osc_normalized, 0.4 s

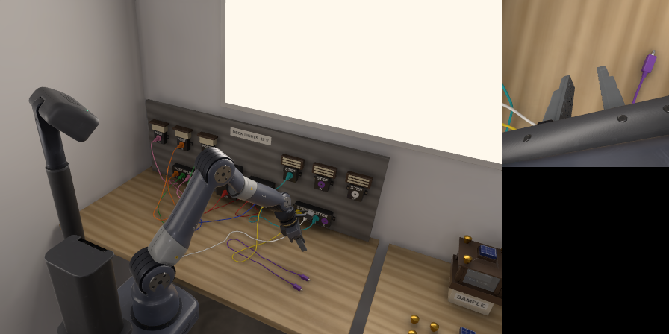R 531 -321 83, 23 -42 -88, -88 -48 0, 32. Base. Camera -566 -613 1037, 79 38 -49, 45 -89 4

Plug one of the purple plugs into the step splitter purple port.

[-0.392, -0.137, -0.104, 0.004, -0.010, -0.719, 0.41, 0.000, 0.000, 0.000]
